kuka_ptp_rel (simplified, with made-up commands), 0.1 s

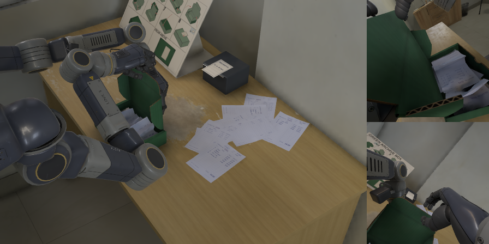R joints 7 53 -63 108 -16 -101 60, 537 -23 228, 53 -8 -84, 83 -13 54, 23, tips 15 28 124, 23 66 125, 6 66 125, -10 40 66, -21 39 59. L joints 4 68 -55 32 87 -85 -69, 573 8 45, -17 1 -98, 4 100 0, 54, tips 15 -12 124, 24 -81 126, 6 -82 125, -10 -40 66, -22 -39 60. Torso joints 494. Base. Camera -221 -884 1060, 54 51 -67, 68 -73 0

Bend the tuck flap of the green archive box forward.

R: PTP_REL {A1 0.46, A2 -0.15, A3 -0.84, A4 -0.21, A5 -0.02, A6 0.42, A7 0.70}
R: GRIP(17.5)
R: SET_thumb({thumb_x -0.4, thumb_y -2.3, thumb_z 1.1})
R: SET_ring({ring_x -0.9, ring_y 0.7, ring_z 0.7})
L: PTP_REL {A1 0.44, A2 -0.36, A3 -0.11, A4 1.05, A5 -0.13, A6 -0.01, A7 0.52}
